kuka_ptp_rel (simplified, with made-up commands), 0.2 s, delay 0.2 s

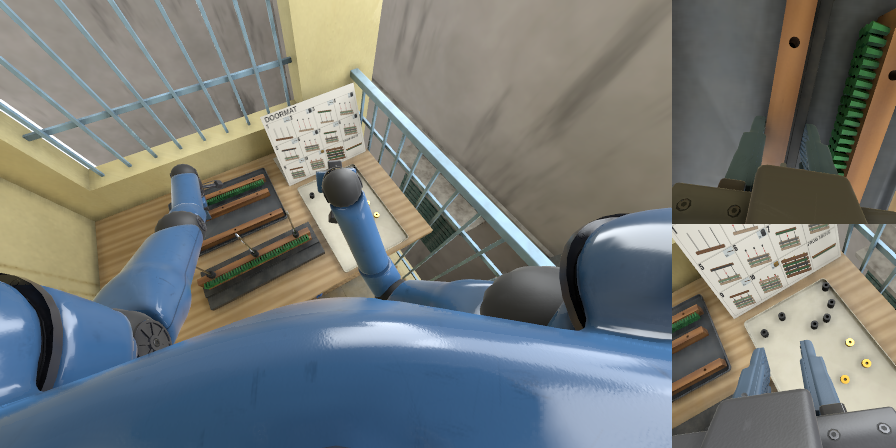R joints -33 10 134 -22 -103 18, 501 -38 332, 70 2 -71, 3 -100 0, 32. L joints 23 45 30 -12 -74 91, 594 486 37, -7 19 -98, 93 37 0, 35. Torso joints 704. Base. Camera 92 -6 849, 44 -4 -90, -10 -100 0

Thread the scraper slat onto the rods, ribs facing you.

L: PTP_REL {A1 -0.06, A2 -1.12, A3 3.16, A4 0.11, A5 -1.90, A6 -0.60}
L: GRIP(0.1)
